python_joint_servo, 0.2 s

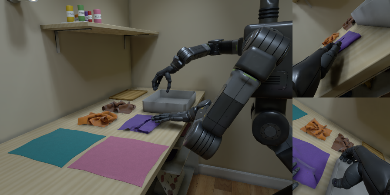R joints 92 53 -98 122 45 -65 84, 481 -160 952, 9 14 -99, 100 -2 9, 60, tips 15 9 125, 21 84 126, 4 84 125, -12 85 121, -28 87 110. L joints 31 16 -83 109 -30 -89 83, 384 -25 772, 41 0 -91, -91 0 -41, 29, tips 56 -104 74, 27 -143 97, 4 -153 102, -18 -145 97, -39 -120 89. Torso joints 295. Base. Camera 77 939 1191, 40 -89 -24, -91 -41 -2
right.servo_j([1.608, 0.924, -1.711, 2.128, 0.786, -1.139, 1.471])
right.gripper.move(0.060)
right.move_thumb(0.015, 0.009, 0.125)
right.move_index(0.021, 0.084, 0.126)
right.move_middle(0.004, 0.084, 0.125)
right.move_ring(-0.012, 0.085, 0.121)
right.move_little(-0.028, 0.087, 0.110)
left.servo_j([0.538, 0.274, -1.451, 1.898, -0.532, -1.550, 1.446])
left.gripper.move(0.029)
left.move_thumb(0.056, -0.104, 0.074)
left.move_index(0.027, -0.143, 0.097)
left.move_middle(0.004, -0.153, 0.102)
left.move_ring(-0.018, -0.145, 0.097)
left.move_little(-0.039, -0.120, 0.089)
torso.move(0.295)
base.move(0.000, 0.000, 0.000)

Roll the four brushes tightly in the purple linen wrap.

right.gripper.move(0.059)
left.servo_j([0.535, 0.274, -1.452, 1.893, -0.534, -1.546, 1.449])
left.move_thumb(0.055, -0.104, 0.074)
left.move_little(-0.040, -0.122, 0.086)
